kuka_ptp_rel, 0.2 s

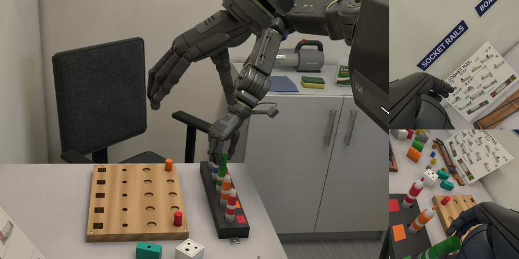R joints 64 75 -105 133 26 -37 50, 365 -206 129, 0 1 -100, 82 57 0, 26, tips 12 20 104, 20 59 105, 5 58 105, -8 34 53, -18 34 47. L joints -23 132 35 106 103 -55 44, 529 265 486, 0 0 -100, -100 0 0, 81, tips 13 10 103, 18 -89 104, 3 -90 105, -11 -90 102, -24 -88 86. Torso joints 828. Base. Camera 621 836 720, -15 -89 -43, -99 13 7

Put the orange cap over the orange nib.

R: GRIP(28.7)
R: SET_ring({ring_x 0.0, ring_y -0.1, ring_z 1.3})
R: SET_little({little_x 0.0, little_y -1.0, little_z 1.1})
